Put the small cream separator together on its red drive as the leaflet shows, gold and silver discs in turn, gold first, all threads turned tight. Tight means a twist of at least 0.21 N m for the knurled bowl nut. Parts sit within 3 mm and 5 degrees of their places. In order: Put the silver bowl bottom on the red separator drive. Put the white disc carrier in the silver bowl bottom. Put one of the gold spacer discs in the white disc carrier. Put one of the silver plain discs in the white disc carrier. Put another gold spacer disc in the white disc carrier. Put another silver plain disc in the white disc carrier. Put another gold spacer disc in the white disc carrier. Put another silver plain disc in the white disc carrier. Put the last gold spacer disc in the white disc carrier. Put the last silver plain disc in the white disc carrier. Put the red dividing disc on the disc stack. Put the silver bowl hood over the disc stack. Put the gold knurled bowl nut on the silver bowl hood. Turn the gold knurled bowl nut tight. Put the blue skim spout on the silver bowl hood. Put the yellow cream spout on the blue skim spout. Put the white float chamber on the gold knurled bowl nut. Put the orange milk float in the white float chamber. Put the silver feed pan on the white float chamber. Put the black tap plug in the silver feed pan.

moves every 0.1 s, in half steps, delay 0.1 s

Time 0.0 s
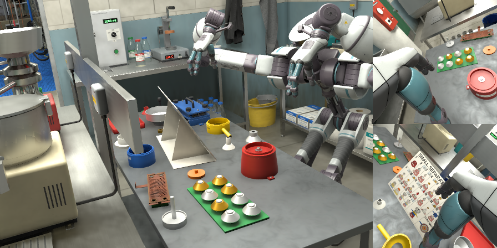C520 R515591707500600500427500431119t521486652i530630654m506630655e517594823 L597590581500600500572499569119t522514652i530370654m506370654e714592582

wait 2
R500502500 L500502500
Re501496502 Le504496501
hold
Re504490507 Le506490502
hold
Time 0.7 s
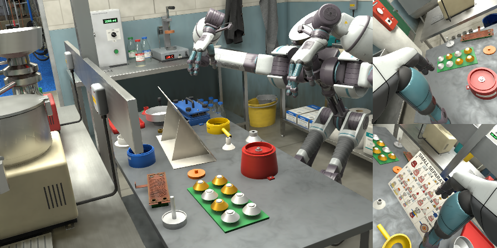C520 R515591707500600500427500431119t521486652i530630654m506630655e517593824 L597590581500600500572500569119t522514652i530370654m506370654e715591582

Re505486510 Le508488502
Re505484510 Le507488504
Re507480512 Le511482505
Re507482512 L500504500e509484505
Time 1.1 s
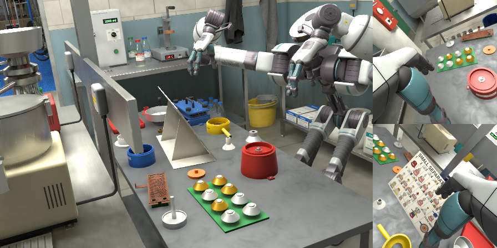C520 R515591707500600500427500431119t521486652i530630654m506630655e518591826 L597590581500600500572500569119t522514652i530370654m506370654e716589583

Re507480512 Le511482505
Re509478513 Le511480504
Re509478513 Le511478504
R500502500e507478512 Le511480504
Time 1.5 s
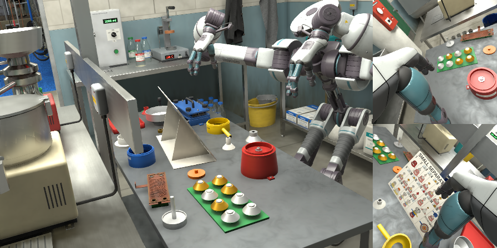C520 R515591707500600500427501431119t521486652i530630654m506630655e519586828 L597590581501600500572499569119t522514652i530370654m506370654e718585583

Re508474515 Le513476504
Re510470516 Le515472505
Re508472515 Le513474504
Re508472515 Le513474504
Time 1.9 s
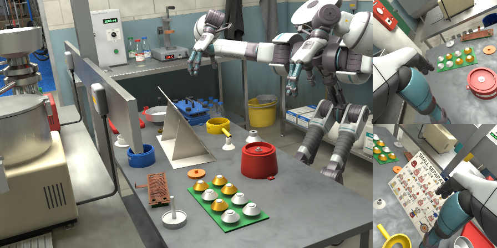C520 R515591707500600501427500431119t521486652i530630654m506630655e521581831 L597590581501600500572500569119t522514652i530370654m506370654e721580584

Re508470515 Le513472504
Re509468513 Le513472504
Re509468513 Le513470504
Re509466513 Le513470506
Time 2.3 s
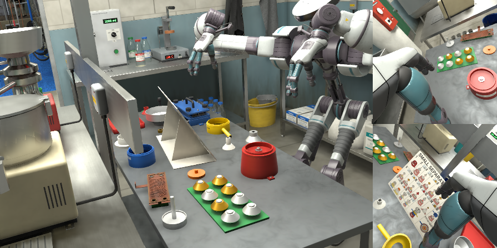C520 R515591707500600501427501431119t521486652i530630654m506630655e523575834 L597590581501600500572500569119t522514652i530370654m506370654e724574585

Re509466513 Le511470505
Re509466513 Le511470505
Re507466511 L498502499e511470505
Re507466511 Le511468505
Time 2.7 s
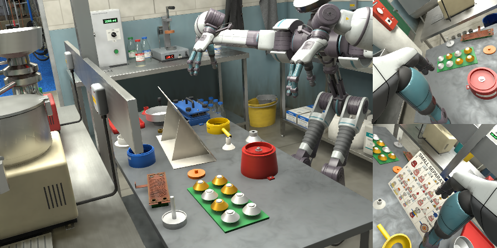C520 R515591707500600501427501431119t521486652i530630654m506630655e524568836 L597590581501600500572499569119t522514652i530370654m506370654e726568586

Re507464511 Le511466505
Re508464509 Le511468505
Re506468508 Le509472505
R500500500e506472506 Le509476505
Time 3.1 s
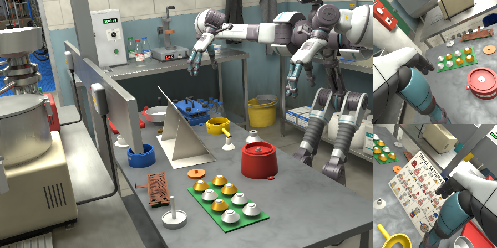C520 R515592707500600501427501431119t521486652i530630654m506630655e526560838 L597590581501600500572499569119t522514652i530370654m506370654e728561587

Re506468506 Le506472506
Re508460509 Le508464507
Re506462506 Le508464507
Re506470506 Le506470506
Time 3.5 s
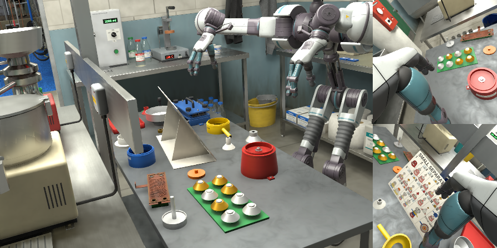C520 R515591707500600500427500431119t521486652i530630654m506630655e527553840 L596590581501600500572500569119t522514652i530370654m506370654e729555589

Re505470504 Le506472508
Re507460504 Le505464510
Re509452505 Le507456511
R500500500e510454503 Le505456512
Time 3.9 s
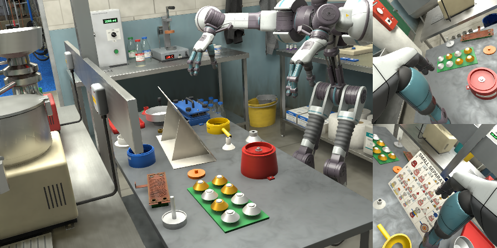C520 R515591707500600500427501431119t521486652i530630654m506630655e528546841 L597590581501600500572499569119t522514652i530370654m506370654e731548590

Re508462502 L502500501e503464509
Re508468502 L500498500e503470509
Re506474502 L500502500e501476509
Re508472502 Le501472509
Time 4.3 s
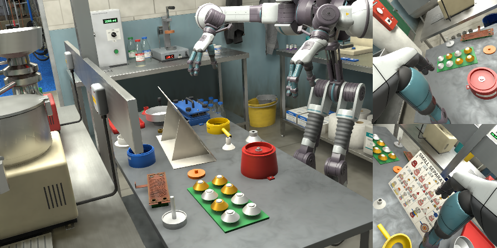C520 R515592707500600501427501431119t521486652i530630654m506630655e530537841 L597591581501600500572499569119t522514652i530370654m506370654e731540592

R502498501e506476502 Le501478509
Re506480502 L502498501e502482507
Re506482502 Le502482507
R500498500
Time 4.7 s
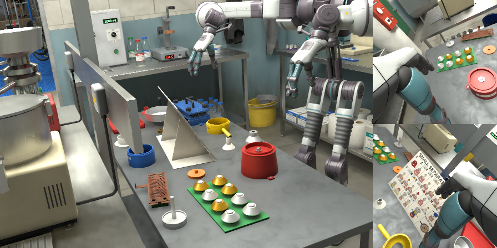C520 R515591707500600500427500431119t521486652i530630654m506630655e531532841 L597590581501600500572499569119t522514652i530370654m506370654e732535594

Re504488501 Le501488504
L500498500
hold
hold
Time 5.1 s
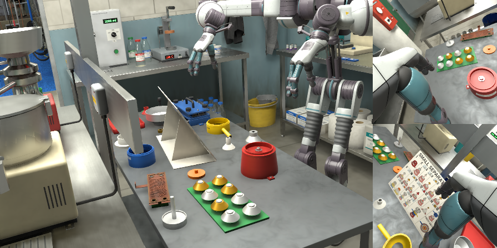C520 R515591707500600500427500431119t521486652i530630654m506630655e532530841 L597590581500600500572500569119t522514652i530370654m506370654e732533595

hold
hold
L500498500
hold
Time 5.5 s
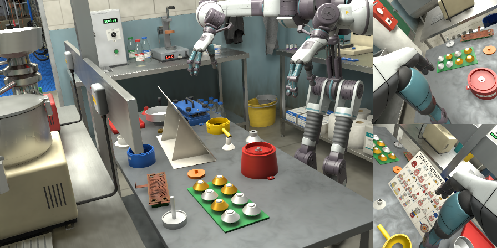C520 R515591707500600500427500431119t521486652i530630654m506630655e532530841 L597590581501600500572499569119t522514652i530370654m506370654e732533595

B501501499
B506504495
B514510488
B523516481
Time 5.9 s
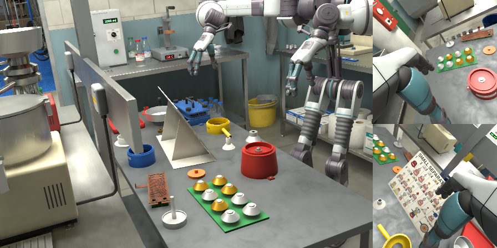C520 R515591708500600500427500432119t521486652i530630654m506630655e532530841 L596590581500600500573500569119t522514652i530370654m506370654e731533594

B531522475
B537526470
B543530465
B547532461
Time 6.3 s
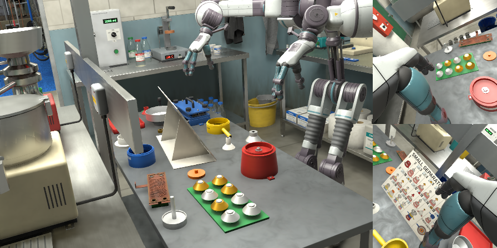C520 R509591705500600500422500437119t521486652i530630654m506630655e535530837 L581590573500600500577500564119t522514652i530370654m506370654e717533577

B550534459
B551535458
B550534458
B548533460
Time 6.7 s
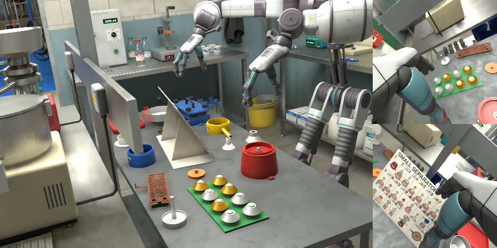C520 R498591701500600500416500446119t521486652i530630654m506630655e540530829 L554590562500600500584500554119t522514652i530370654m506370654e689533549

B544531463
B540527467
B533523472
B526518478
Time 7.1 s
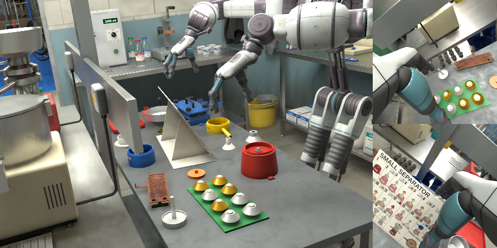C520 R488591698500600501410500456119t521486652i530630654m506630655e544530822 L528590554501600500590499544119t522514652i530370654m506370654e661533527

B518513485
B510507492
hold
hold
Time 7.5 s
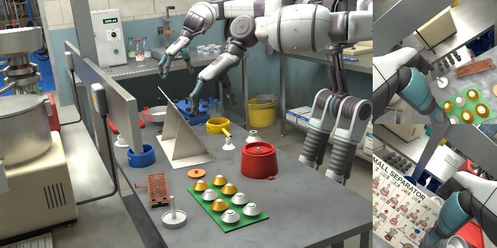C520 R482591698501600501408501461119t521486652i530630654m506630655e545530818 L516590551501600500592499540119t522514652i530370654m506370654e648533518

hold
hold
hold
hold
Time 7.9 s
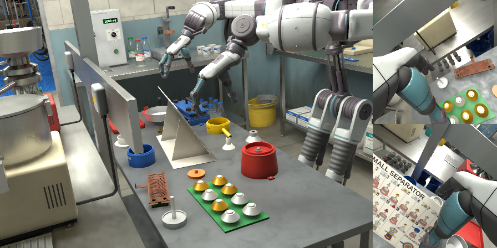C520 R483591699500600500408500461119t521486652i530630654m506630655e545530818 L517589552500600500592500540119t522514652i530370654m506370654e648533519

hold
hold
hold
hold
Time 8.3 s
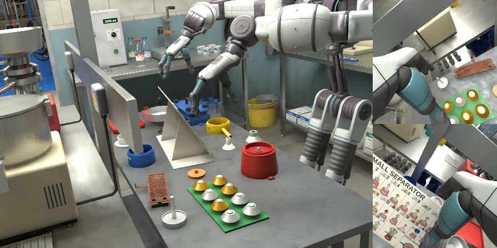C520 R483591698500600500408500461119t521486652i530630654m506630655e545530818 L517590552501600500592500540119t522514652i530370654m506370654e648533518

E502502
E519514
E548535
E580558
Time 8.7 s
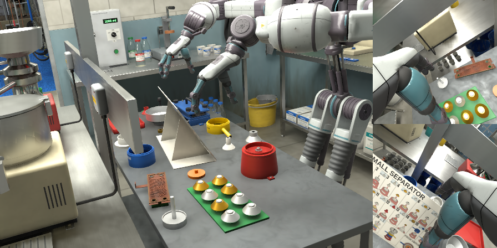C520 R483591698500600500408500461119t521486652i530630654m506630655e545530818 L517590552501600500592500540119t522514652i530370654m506370654e648533518

E601574
E602575
E581560
E549536
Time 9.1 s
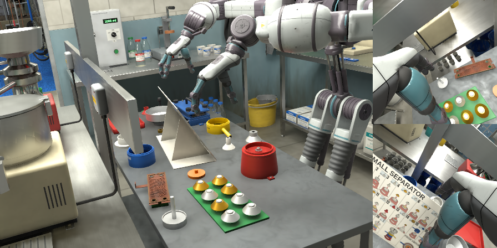C520 R483591698500600500408500461119t521486652i530630654m506630655e545530818 L517590552500600500592500540119t522514652i530370654m506370654e648533518

hold
hold
hold
hold
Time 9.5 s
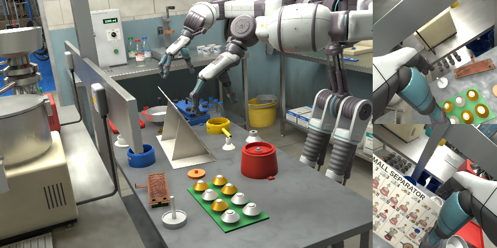C520 R483591698500600500408500461119t521486652i530630654m506630655e545530818 L517590552500600500592500540119t522514652i530370654m506370654e648533518

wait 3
Li501500500
Li502500500m501500500
Li503500500m502500500
Lm503500500
hold
hold
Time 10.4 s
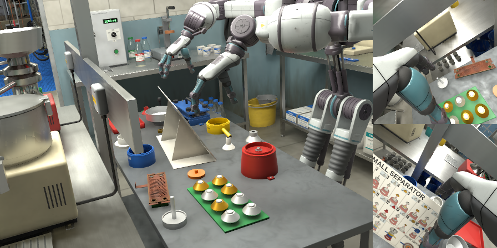C520 R483591698500600500408500461119t521486652i530630654m506630655e545530818 L517590552500600500592500540119t522514652i533371654m508370654e648533518

Li501500500
hold
L496504495t500498501i500505501m500503500
L483516486500502500500t500494501i500509501m500506500
L469532474500506500500t500491501i500511500m500509500
L454548459500508500500t500489501i500510500m500510500
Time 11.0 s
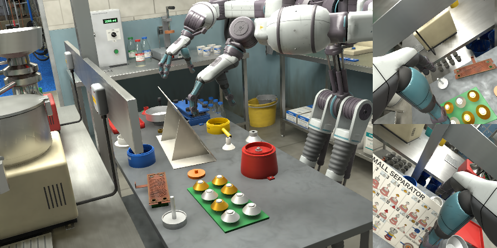C520 R483591698500600500408500461119t521486652i530630654m506630655e545530818 L514592550501600500592499539114t522511653i533378655m509374654e647533519

L445556450500510500500t500489501i500510500m500511500
L440562447499510502500i500510500m500511500e462520511
L440562447499510502500i500511500m500511500e459520512
L440562447499510502500t500499498i500511500m500511500e456524515
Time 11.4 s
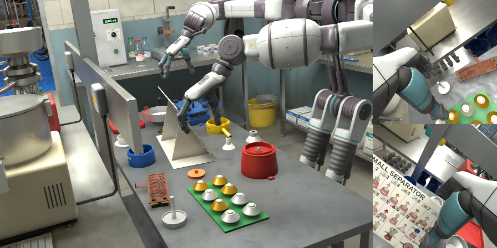C520 R483591698500600500408500461119t521486652i530630654m506630655e545530818 L503604540501600500595499532087t522497655i533392655m509388654e640538520

L440566447499510502500t500495499i500511500m500511500e452530517
L438560446500510504500t500492499i500511500m500511500e448528520
L438562446499510502500t499490500i500511500m500511500
L438564446499510502500t499490500i500506500m500511500
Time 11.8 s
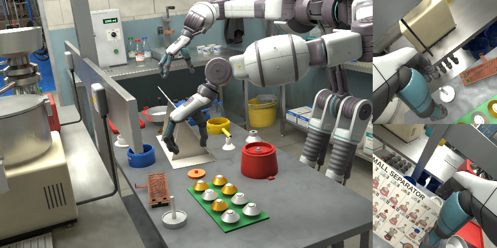C520 R483591698500600500408500461119t521486652i530630654m506630655e545530818 L490617529501600500597499525067t522491653i533406655m509402655e630543524

L439562449499510502500t500489500i500505500m500506500
L443558451499510502500t500489500i500504500m500505500
L449550456498508504500t500489500m500504500
L462540466498506504500t500499500i500501500m500501500
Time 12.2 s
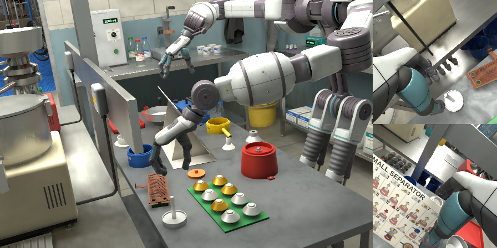C520 R483591698500600500408500461119t521486652i530630654m506630655e545530818 L478630518501600501598499517046t521478653i533413655m509411654e616551531

L476524478499504502500t501490498i500506498m500507498
L490510490t500499500i500501500m500501500
Lt500496500i500499500
L500500500t500494500i500501500m500502500
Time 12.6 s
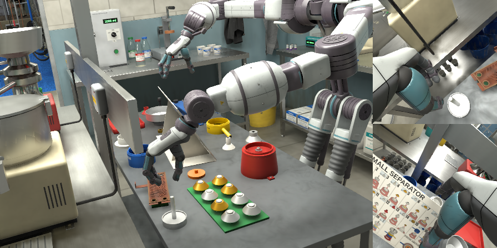C520 R483591698500600500408500461119t521486652i530630654m506630655e545530818 L474634514500600501599500515036t522472653i533416654m509415654e609556537

Lt500501500i500499500m500499500
L499508502t500500501
L503522506t500501501e501502498
L507540508498502499500
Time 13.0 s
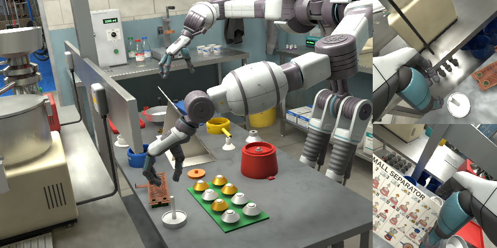C520 R483591698500600500408500461119t521486652i530630654m506630655e545530818 L474635515500600500599500515036t521471653i533415654m509414654e609556537

L510554510
L509562509
L506562506
L502552501
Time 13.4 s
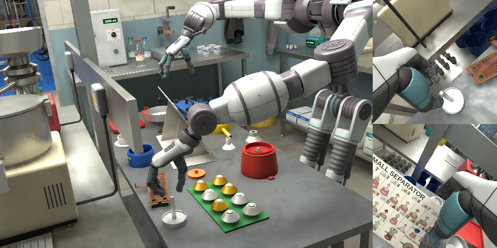C520 R483591698500600500408500461119t521486652i530630654m506630655e545530818 L476647516501600500599499514035t522470654i533414654m509414654e609560538

L500542500
L500534500
L499528502e491508509
L500520500
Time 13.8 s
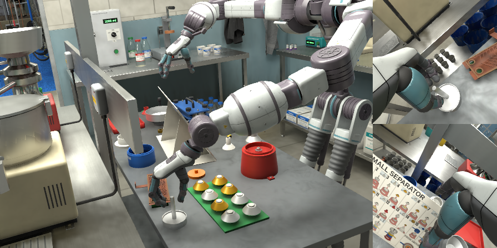C520 R483591698500600500408500461119t521486652i530630654m506630655e545530818 L476656517501600500599499514035t522470654i533414654m509414654e607566540

hold
hold
hold
hold
